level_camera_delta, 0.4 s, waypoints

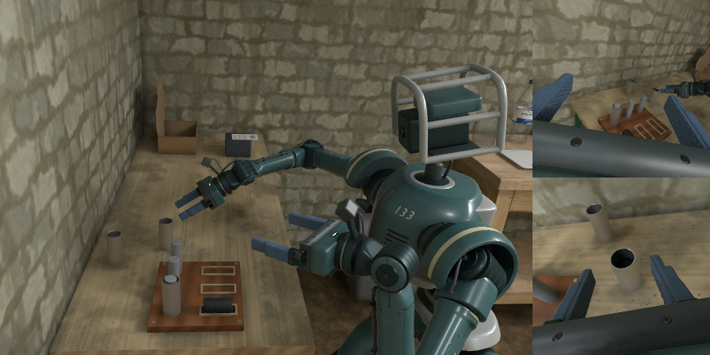R -207 659 1243, -83 49 -27, -31 1 95, 66. L 45 423 736, -83 7 55, 55 3 83, 110. Base. Camera 780, 2 40 92, 100 -6 0

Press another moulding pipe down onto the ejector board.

R480530490500500499500 L500500500 B500500500
